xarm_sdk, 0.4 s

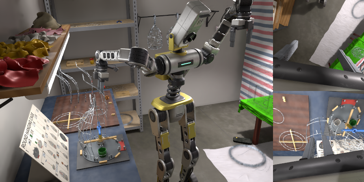R -26 -517 284, 1 -16 -99, 100 1 0, 21. L 378 136 531, 0 0 -100, 0 100 0, 110. Base. Camera 1194 -895 791, -83 41 -38, 47 88 -6
right.set_servo_cartesian([-25.9, -516.8, 283.9, 179.7, 9.4, 90.3])
right.set_gripper_position(161)
left.set_servo_cartesian([378.4, 135.8, 531.3, -180.0, 0.0, 180.0])
left.set_gripper_position(850)
base.move(0.0, 0.0, 0.0)

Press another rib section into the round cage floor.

right.set_servo_cartesian([49.4, -495.9, 284.9, 179.6, 9.9, 68.5])
right.set_gripper_position(1)
left.set_servo_cartesian([378.6, 135.9, 531.3, -180.0, 0.0, 180.0])
